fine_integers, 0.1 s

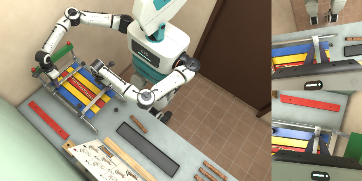R 573 -367 153, 8 0 -100, 4 -100 0, 22. L 372 -114 153, -9 0 -100, -4 100 0, 22. Base. Camera 711 422 1255, -36 -31 -88, -67 74 2
57304,-36670,15283,-31350,-704,-1307,2151,37224,-11393,15315,569,-30526,15,2152,0,0,0

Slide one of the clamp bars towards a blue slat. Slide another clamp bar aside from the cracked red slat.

57068,-34679,15483,-31266,-1933,-1303,1166,37235,-9599,15414,-630,-30525,-38,1183,8,5,3
